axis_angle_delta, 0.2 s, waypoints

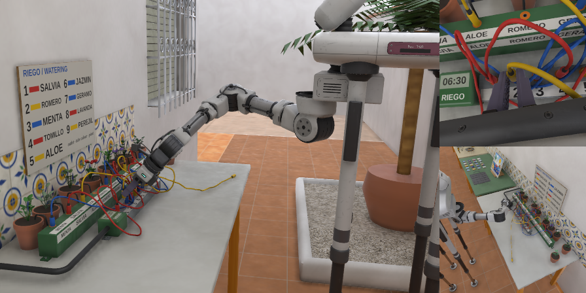R 824 218 93, 66 19 -73, 28 -96 0, 12. Base. Camera 89 1435 592, 31 -92 -23, -95 -32 2

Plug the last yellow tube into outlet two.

position: 0.5 0.1 -1.1; rotation: 0.15 -0.73 0.67 1.5; gripper: 0.0
